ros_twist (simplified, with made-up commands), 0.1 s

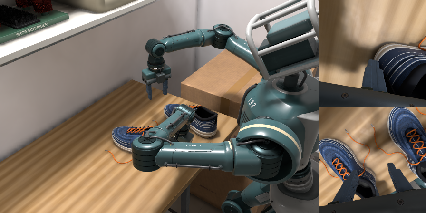R 523 -93 213, 0 -1 -100, -59 -81 1, 60. L 397 40 51, 25 -2 -97, 96 -9 25, 0. Base. Camera 24 884 919, 37 -73 -57, -90 -43 -3

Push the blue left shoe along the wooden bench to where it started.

right_twist: {linear: {x: 0.000, y: 0.000, z: 0.000}, angular: {x: 0.00, y: 0.00, z: 0.00}}
right_gripper: {position: 0.060}
left_twist: {linear: {x: 0.031, y: -0.003, z: 0.001}, angular: {x: 0.00, y: 0.00, z: 0.00}}
left_gripper: {position: 0.000}
cmd_vel: {linear: {x: 0.000, y: 0.000}, angular: {z: 0.00}}
